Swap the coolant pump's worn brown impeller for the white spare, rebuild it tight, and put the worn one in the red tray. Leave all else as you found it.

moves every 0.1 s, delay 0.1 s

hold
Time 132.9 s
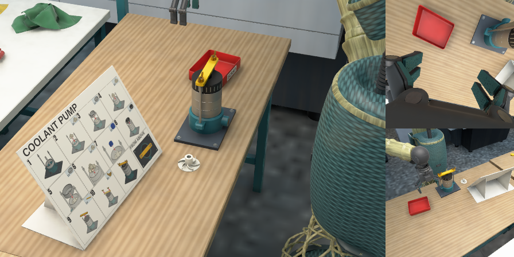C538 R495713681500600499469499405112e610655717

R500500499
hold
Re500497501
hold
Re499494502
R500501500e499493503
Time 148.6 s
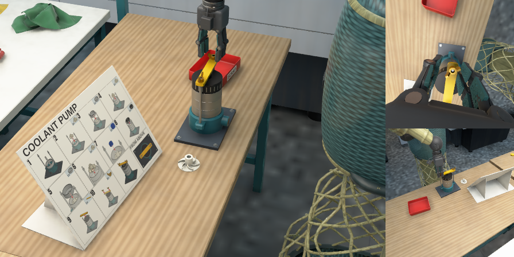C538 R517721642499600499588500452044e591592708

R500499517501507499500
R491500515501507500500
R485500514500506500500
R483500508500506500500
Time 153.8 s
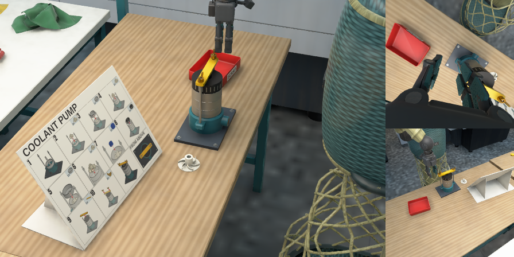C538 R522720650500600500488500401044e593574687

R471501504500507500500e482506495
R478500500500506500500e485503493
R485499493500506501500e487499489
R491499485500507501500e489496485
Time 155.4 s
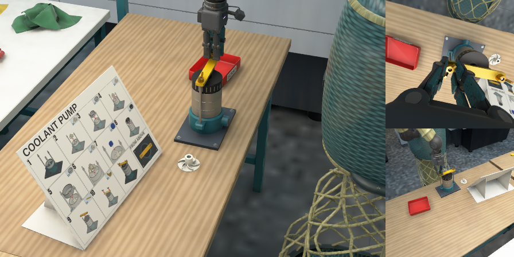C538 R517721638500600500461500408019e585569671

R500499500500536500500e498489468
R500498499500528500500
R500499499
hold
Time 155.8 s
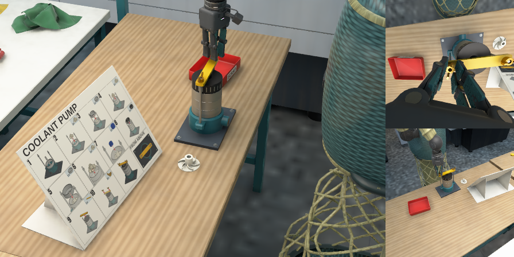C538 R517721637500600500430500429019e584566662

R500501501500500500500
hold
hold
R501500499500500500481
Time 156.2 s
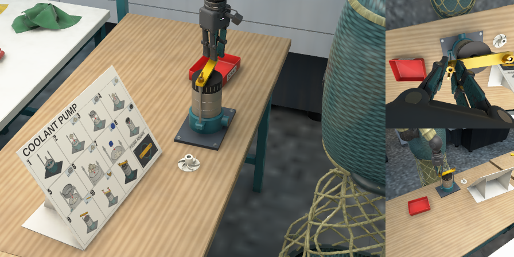C538 R517721638500600500430500429019e584566661

hold
hold
R501500500
R501500500500496500500
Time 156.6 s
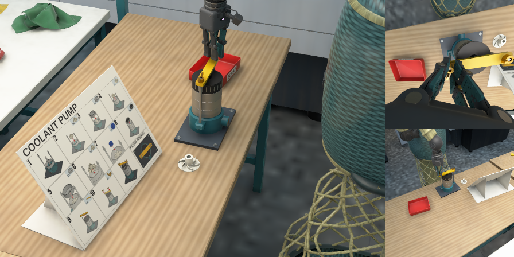C538 R517721637500600500430500429012e584566661

R501500500500476500500e501508523
R501500500500455499500
R500501500500444499500e503522552
R500501500500442499500
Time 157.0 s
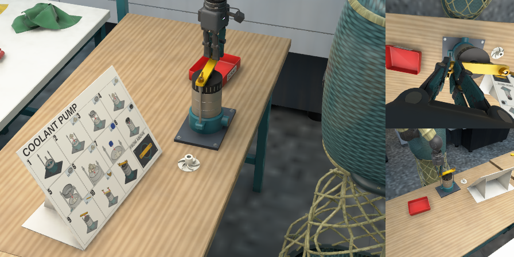C538 R517721637500600500467500405012e585571675

R500501500500443499500e502529554
R500501500500443499500
R500501500499442499500
R500501500499443499500e500532543
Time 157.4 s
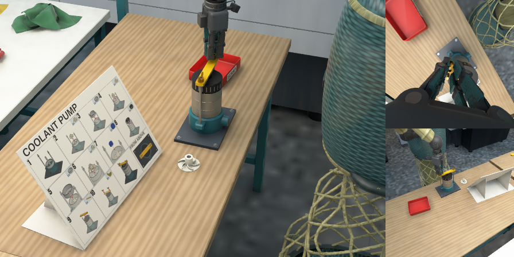C538 R517721638500600501550501414012e586583695

R500502500499442499500
R500502500499442499500e499532535
R500502500500444499500e499531531
R499502500500445499500
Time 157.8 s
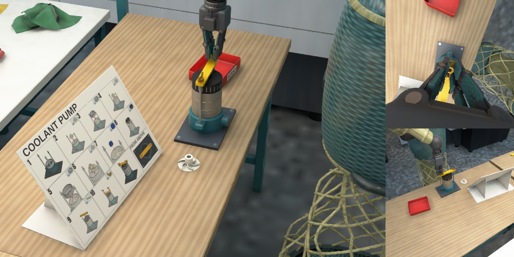C538 R517721638500600500598500481012e586596710

R499502499500445499500e497527523
R500502499500447500500
R500500500499463500500
R500497500
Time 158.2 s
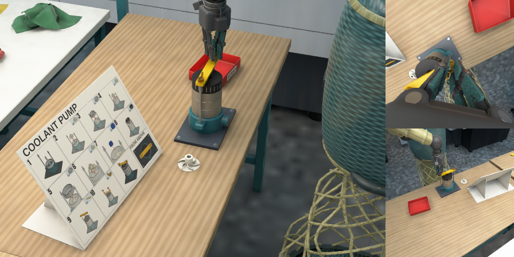C538 R517721638499600500583501555012e586605718

R499497499500497499500
hold
hold
hold
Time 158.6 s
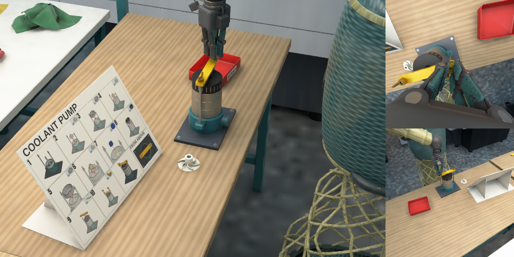C538 R517720638500600500580500561012e586605718

R501491500
R501481501e511496503
R501474504500502500500e516495505
R501474511500504500500e521495506
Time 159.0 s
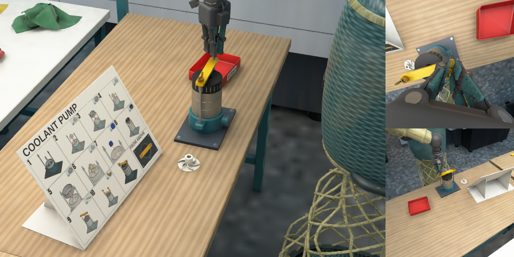C538 R517715638500600500580500560012e590603719

R502483523500509500500e525500511
R503495533500514500500e527505515
R504506535501517500500e522508514
R503515531501518500500
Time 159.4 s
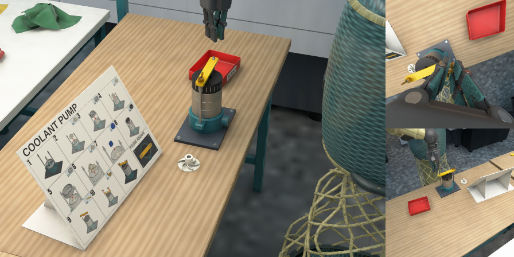C538 R518709649500600499588501547012e601605725

R502523523501518500500
R501530516501518500500
R501538509501518500500
R501544503501518500500e479508498
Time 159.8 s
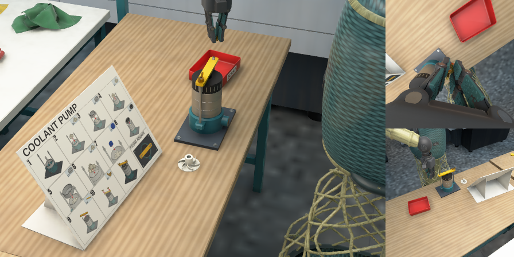C538 R519720659500600500598500521012e600608726

R500546500500518501500e475511497
R500547499500518501500e473510496
R501547500500518501500e472511495
R501547499500518501500e471513494
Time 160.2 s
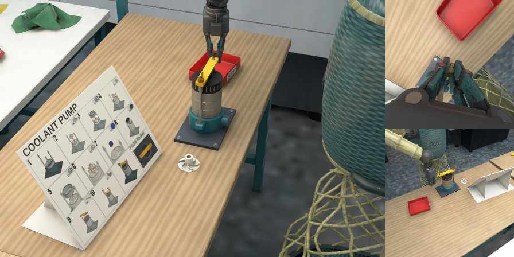C538 R519741659500600500600500493012e588613724

R500547499500516500500e469516494
R500548500500513500500e468520495
R500545500500509501500e472521496
R501539500500505501500e476520496
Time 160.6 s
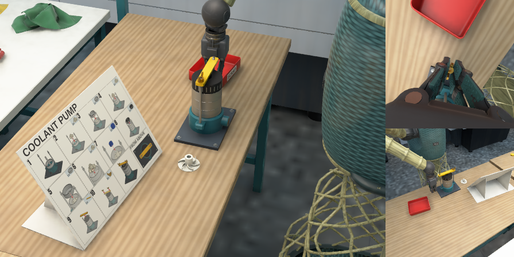C538 R519762659501600500596499471012e575621722

R501527499e484515498
R501516499e490510499
R500511500e493507499
R500509500e495506500
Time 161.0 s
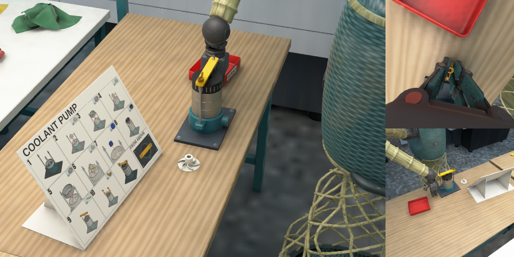C538 R519773659500600500595500469012e569626721

R500505500
hold
hold
R500503500500500500532
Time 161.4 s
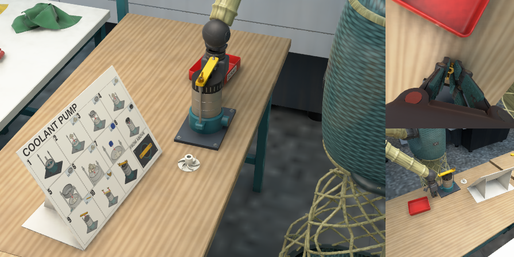C538 R519774659500600500595500469012e569626721

hold
hold
hold
hold
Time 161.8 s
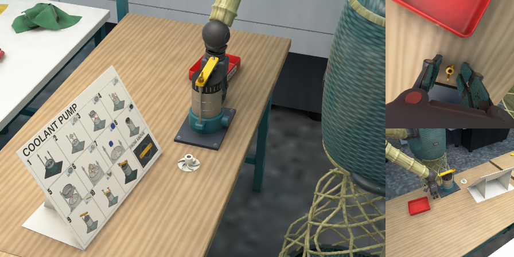C538 R519775659500600500595500469044e568627721

hold
R500493499
R500482499
R500469499e518482502
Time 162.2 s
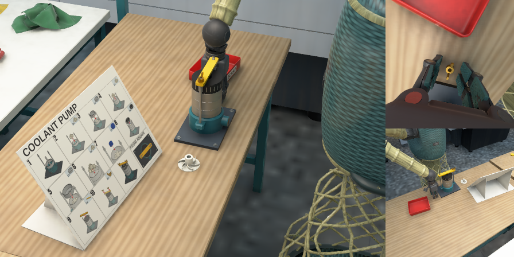C538 R519772659500600500595500469044e570624721

R500458499e526478504
R500451500e530475503
R500448500e533475503
R499448499e532478502
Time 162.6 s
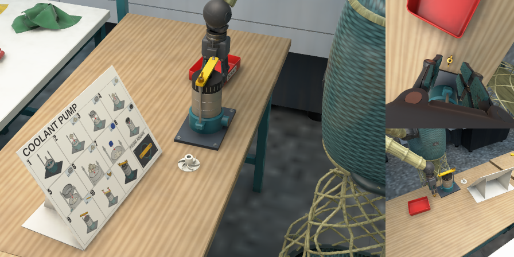C538 R519752659499600500595501469044e583614723

R500449499e530480501
R499448499e530481501
R499448498e529482500
R498450493e522483496
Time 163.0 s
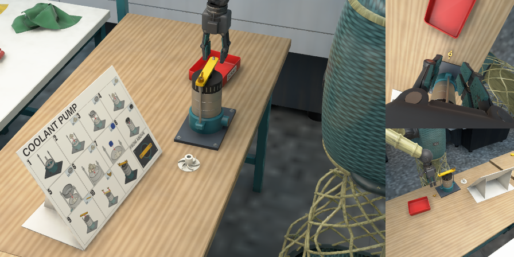C538 R519729659499600500595501469044e597606724

R496453484e512482490
R493461472e497480483
R490473460e481480476
R488486453e470482470
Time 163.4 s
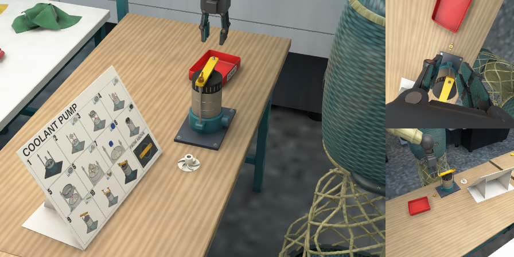C538 R517712648499600500595501469044e597597717

R487495450e464485467
R488499449e463487466
R488500448e463489465
R488500449e465491464
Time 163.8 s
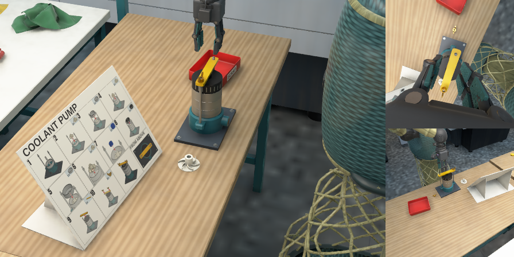C538 R512711626500600500595500469044e581591702

R488500450e467493465
R490500457e473495469
R493501469e481498478
R496501482e489500488
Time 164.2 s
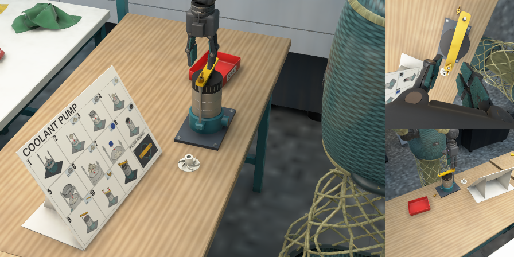C538 R507711608500600501595500469044e570588688

hold
hold
hold
hold
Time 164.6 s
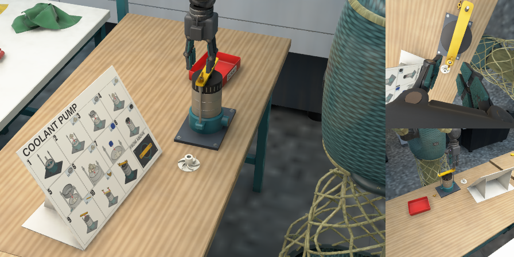C538 R507711607500600500595500469044e568588687

R500510499
R500520500500499500500
R500523500
R500522500e488507497
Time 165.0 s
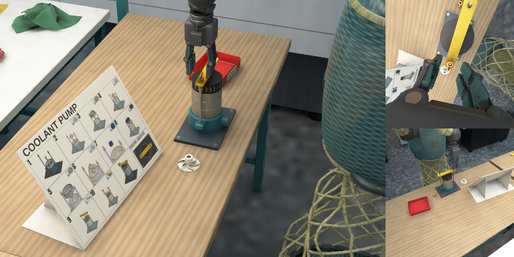C538 R507718607500600500595500470044e565590685

R501515500e492506499
R501507500
R500502500
hold
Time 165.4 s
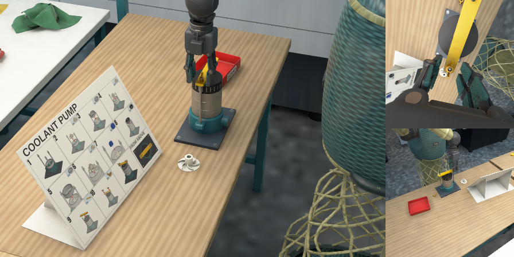C538 R507722607500600500595500470044e563592685

R500500500500500500460
R500500500500500500460
R500500500500500500460
R500500499500500500472
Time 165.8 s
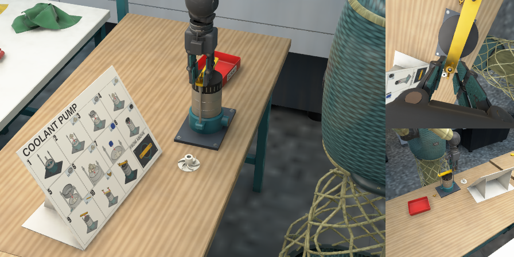C538 R507722607500600500595500470013e563592685

hold
hold
hold
hold
R500500498500477500500
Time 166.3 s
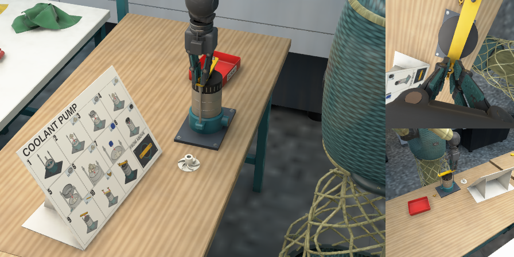C538 R507722607500600500595500470012e562592685

R500500498500454500500e494523524
R500500498499445500500
R500500498499448499532e493528525
R499500498499467499500
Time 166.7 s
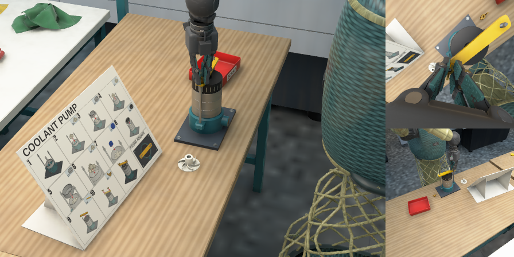C538 R507722607500600500591500541014e560601695

R500501498499488500500
hold
R499499502
R490497512500503500500
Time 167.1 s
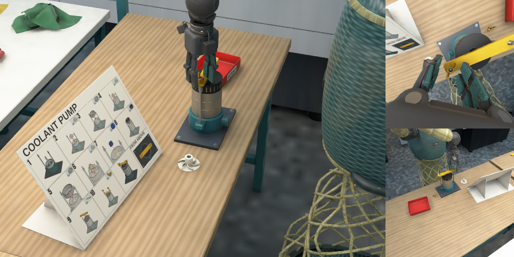C538 R507722607500600500587500550044e560603696

R482497520500506500500
R482498518500507500500e503505508
R483499510500507500500e498505503
R482499500500506500500
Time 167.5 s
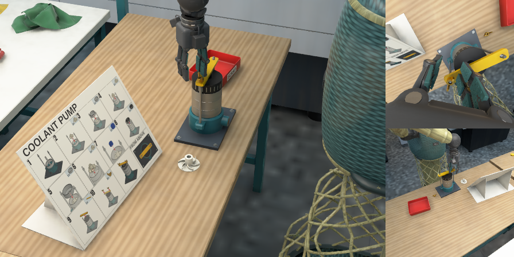C538 R499722614500600499591500542044e561605699

R481499494501506500500
R484499490501507500500
R491500487500507500500
R500500480500506501500
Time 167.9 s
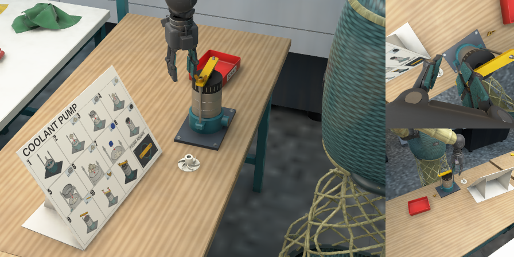C538 R493721610501600500595499533044e556604694

R507500474500506501500e491493481
R509499469500507501500e491493479
R508499471500507500500
R509500480500507500500
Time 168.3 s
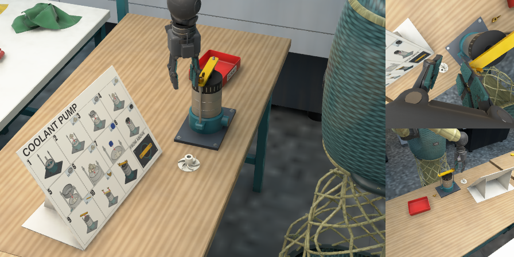C538 R496721599500600500597500523044e552601685

R512500489499507500500
R517499497499506500500
R520499504500506500500
R517499509500507500500
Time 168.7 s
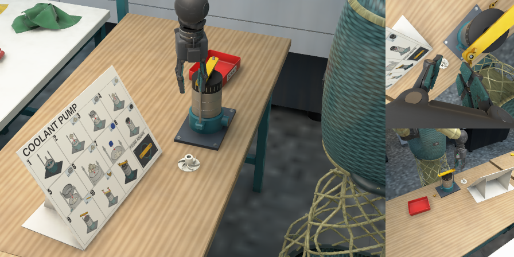C538 R503721597500600500599500514043e555597682

R512499513500507500500
R505500522500506500500e512500517
R500500530500506499500e514503523
R500500535500507499500e517503523
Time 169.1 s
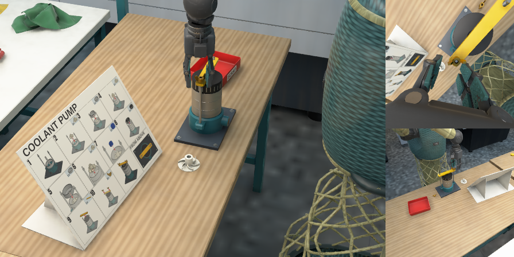C538 R505721605500600500600500504044e561596689

R500500533500507500500e517502521
R497499524500506500500e512502515
R492500515501506500500e505502506
R484500509501507500500e498502499
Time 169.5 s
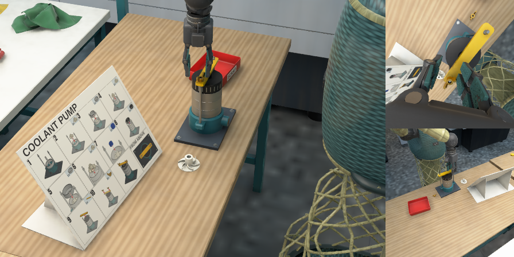C538 R504721617500600499600500494044e566597696

R479500505501507500500e493502495
R481500499500506500500
R486500492500506500500
R491499482501507501500
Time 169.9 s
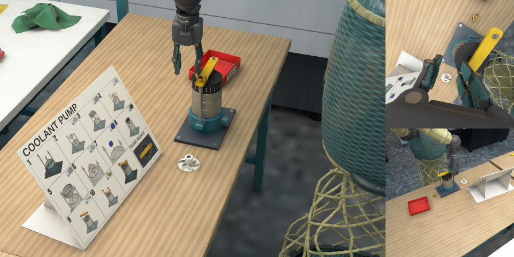C538 R497721617501600499599499484044e563598693

R493499473501507501500
R493499469500507500500
R493500471500507500500e485497478
R498500478500506501500
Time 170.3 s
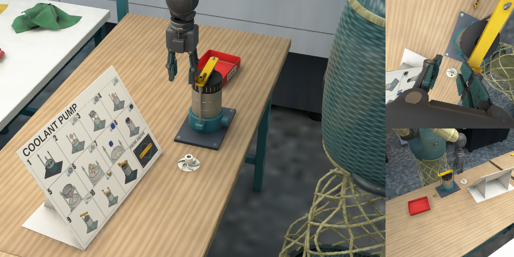C538 R493721605500600500596500474044e556595682

R505500486499506501500
R514499490499507500500
R520499493500507500500
R520499499500506500500
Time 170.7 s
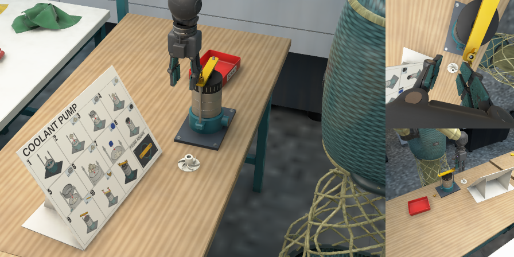C538 R498721600500600500593500464043e557591677

R517499506500506500500
R515499517500507499500e514496513
R514500526500507499500
R516500531500507500500
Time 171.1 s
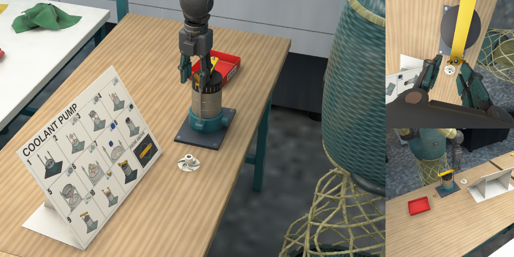C538 R505721606500600500589500455044e563589681

R516499529500506500500
R509499523500506500500
R500500518500506499500e509502512
R491500515501507499500e502504509
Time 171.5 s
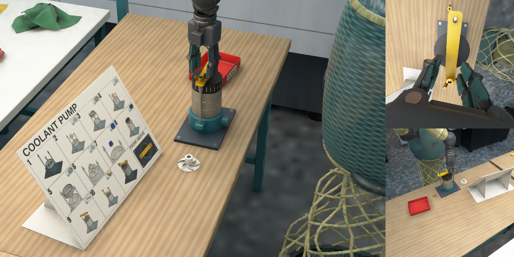C538 R509721617500600499585500447044e570588688

R485500514501507500500e498504504
R483500508500506500500
R483500500500506500500
R483500489501507501500
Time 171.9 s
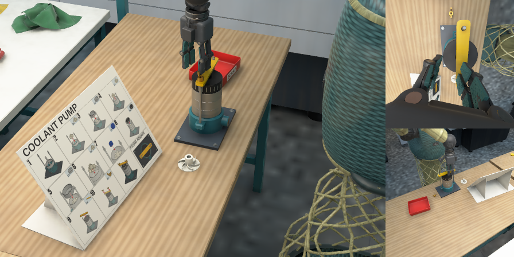C538 R502721620500600499579499439044e569589689

R482499480501507501500
R480499476501507500500
R480500477500507500500
R487500481500507501500e488500484
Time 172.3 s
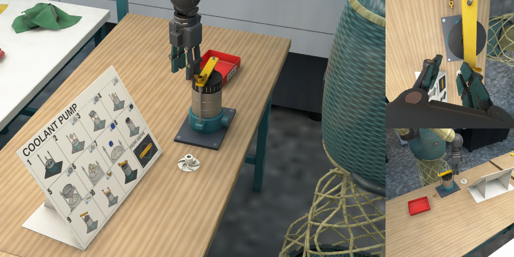C538 R494721611501600500572500431044e561588678

R496499486500506501500e494499489
R501499492e498497493
R501500496499501500500e500498497
Re501500500
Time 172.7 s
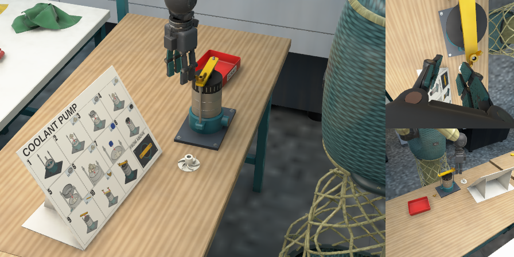C538 R493721608500600500569500427044e559588675

hold
R502499499500501500500
R507499493500503500500
R514500488500505500500
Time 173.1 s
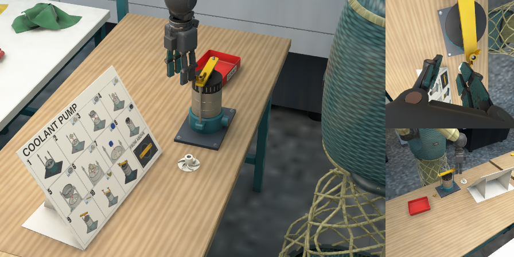C538 R494721607500600500567500426043e560587674

R518500490500506500500e505490491
R518499496500507500500e508491496
R521499508500507500500e514490503
R525500517500507500500e519490509
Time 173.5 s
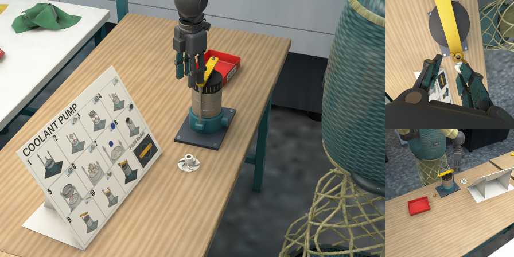C538 R502721605500600500559500419044e563583671

R528499519500506500500
R528499518500506500500
R519499516500507500500
R509500516500507499500
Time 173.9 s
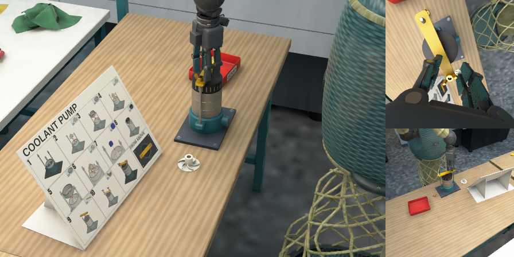C538 R513720613499600500551500414044e573578675

R499500518500506499500
R493500519500506499500
R489500515501507500500
R486500508501507500500e496503500
